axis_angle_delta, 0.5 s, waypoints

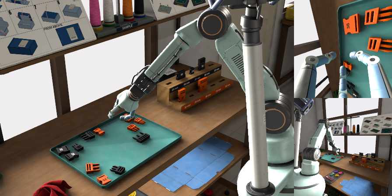R 562 194 78, 63 6 -77, -68 51 -52, 41, tips 0 -28 147, 25 14 147, -25 15 147. Base. Camera -492 1137 879, 61 -65 -46, -73 -68 -1

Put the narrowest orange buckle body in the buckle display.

position: 1.8 8.3 -3.2; rotation: -0.72 -0.20 0.67 32.3; gripper: 4.1; thumb: 0.0 0.0 0.0; index: -0.1 0.0 0.0; middle: 0.1 0.0 0.0
base: 0.0 0.0 0.0
